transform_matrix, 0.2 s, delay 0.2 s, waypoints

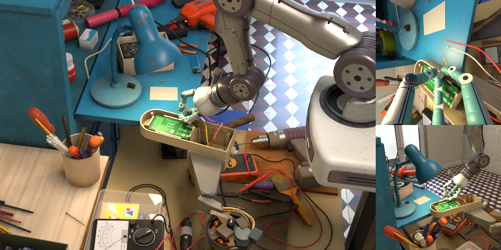R 431 -150 43, 64 -26 -72, -60 40 -69, 9, tips 0 -8 121, 11 7 123, -10 6 123. Camera 310 1024 1103, 7 -73 -68, -99 -13 4
matrix: -0.470 -0.603 0.644 0.431 -0.877 0.404 -0.261 -0.150 -0.102 -0.688 -0.719 0.043; gripper: 0.009; thumb: 0.000 -0.008 0.121; index: 0.011 0.007 0.123; middle: -0.010 0.006 0.123

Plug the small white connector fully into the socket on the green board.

matrix: -0.473 -0.603 0.643 0.431 -0.875 0.407 -0.262 -0.150 -0.103 -0.686 -0.720 0.043; gripper: 0.012; thumb: 0.000 -0.014 0.123; index: 0.012 0.008 0.123; middle: -0.012 0.007 0.122
